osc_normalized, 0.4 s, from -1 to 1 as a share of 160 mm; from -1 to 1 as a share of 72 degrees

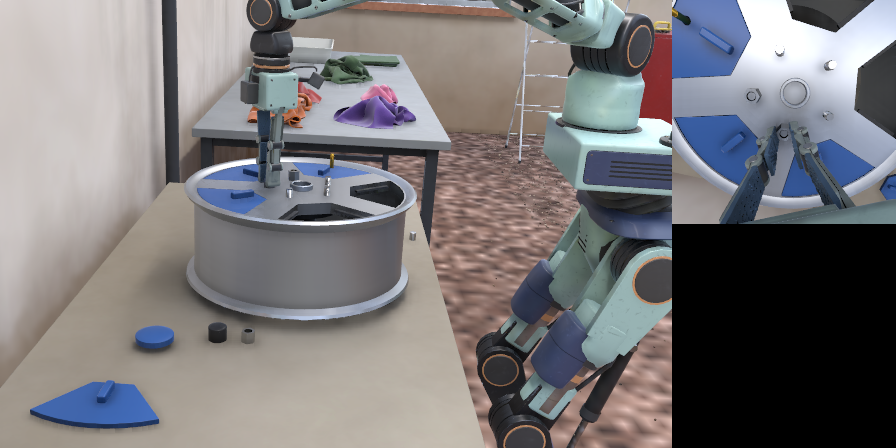R 618 81 206, 0 0 -100, -55 84 0, 20. Base. Camera 432 1375 567, 4 -94 -33, -100 -6 5

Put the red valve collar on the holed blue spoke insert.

[-0.001, -0.004, -0.002, 0.000, 0.000, 0.000, 0.51, 0.000, 0.000, 0.000]
